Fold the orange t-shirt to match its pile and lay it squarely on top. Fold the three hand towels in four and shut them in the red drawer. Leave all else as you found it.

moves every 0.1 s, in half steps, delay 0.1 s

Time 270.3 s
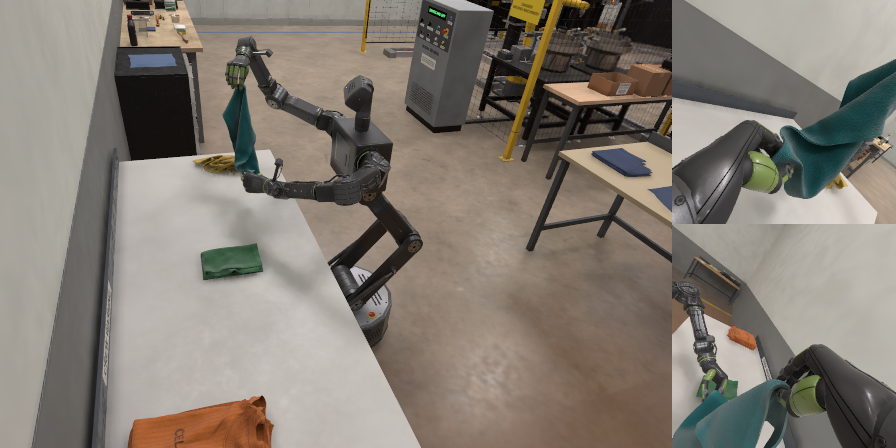C535 R414662705494587450490450414000t515543622i521558625m504558625r488554622l472556609e445694778 L432733658482537591598512515001t516458623i521443625m504443625r488448622l473445609e525696580

R488552523504520498500 L513436470472486506500
R489554520504518498500 L513430470472486506500
R489558520505518498500 L513424470472484506500e544448507
R491560519505518498500 L514422472472484506500e538470503
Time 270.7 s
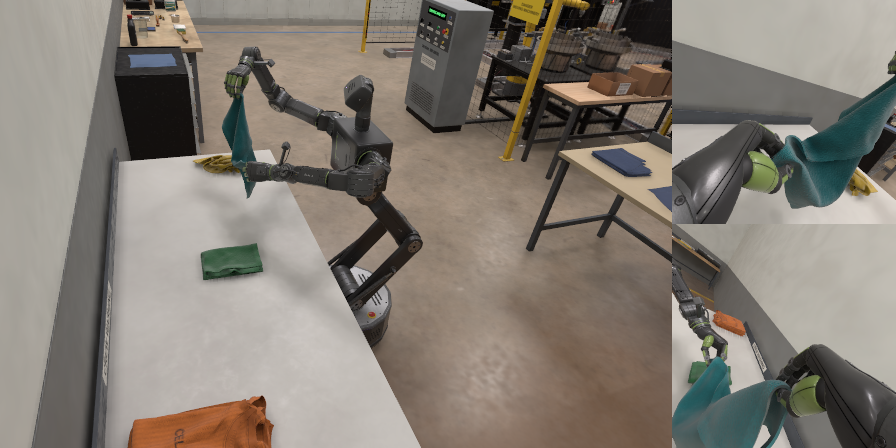C535 R411673710488588453476452416000t515543622i521558625m504558625r488554622l472556609e448703788 L434720651470553579595519522001t516458623i521442625m504443625r488448622l473445609e535686580

R492564517504518498500 L513420475472486506500e532476503
R495564513504518498500 L510416478472486506500
R495562513505516498500 L510416483472484506500
R498560510505516498500 L508412488470484507500
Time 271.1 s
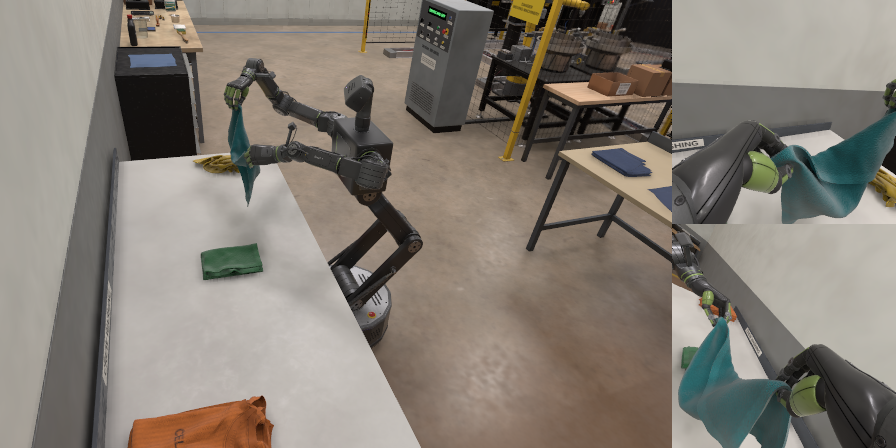C535 R408687714483589458464455418000t515543622i521558625m504558625r488554622l472556609e452710797 L436704645460567563592528528001t516458623i521442625m504443625r488448622l473445609e542679581

R500560504504516498500 L506414493472486506500e509446531
R502556499503512497500 L504416500474488505500
R504554494501508493500 L503416503476488506500
R504550485500504491500 L502418505479490507500
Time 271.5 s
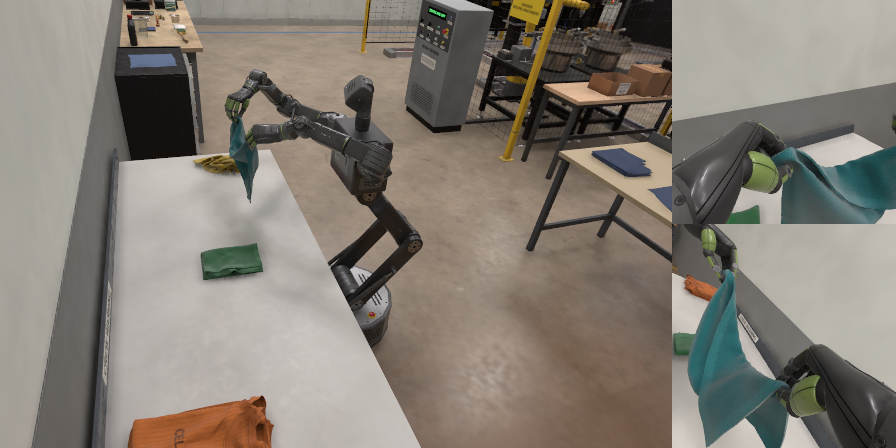C535 R408701715480591463455458421000t515543622i521558625m504558625r488554622l472556609e456715803 L436686642452576543587538531000t516458622i521442625m504443625r488448622l473445609e545668587

R506548478500500491500 L502420505481492506500e490472526
R508544473499500492500 L502422505483492505500
R512542468499500492500e499510498 L501426506484492507500t502483493
R514540468499502492500 L502426510484492507500e488472532
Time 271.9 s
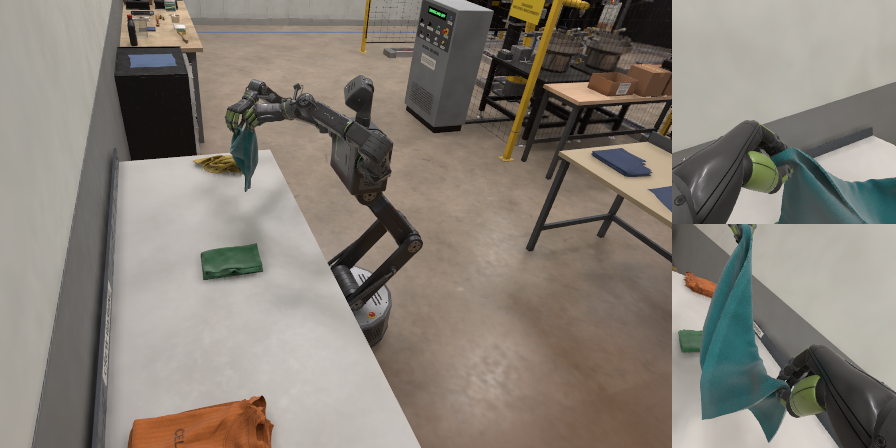C535 R409712711486592463451461422000t515543622i521558625m504558625r488554622l472556609e456719803 L436669643446580528583546531000t515458622i521442625m504443625r488448622l473445609e543661593

R514536468499502494500 L502432510485492506500e481480526
R511534467499500494500 L500438511487494506500
R511528467499500494500 L500444509487494506500
R511524471499500494500 L500450509489494505500
